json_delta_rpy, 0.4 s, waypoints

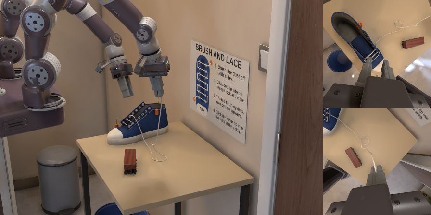R 399 -332 305, 26 8 -96, 67 -73 12, 2. L 464 10 190, 6 -43 -90, -78 -59 23, 26. Base. Camera -353 -1557 782, 50 80 -35, 85 -53 -1

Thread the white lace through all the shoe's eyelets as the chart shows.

{"right": {"position": {"x": -20.3, "y": -95.6, "z": 72.8}, "rotation": {"roll": -9.3, "pitch": -6.0, "yaw": -17.6}, "grip": 0.00}, "left": {"position": {"x": 17.7, "y": -0.8, "z": -19.4}, "rotation": {"roll": 8.5, "pitch": -14.5, "yaw": -27.6}}, "base": {"forward": 0.1, "left": 0.2, "turn_left": 0.0}}
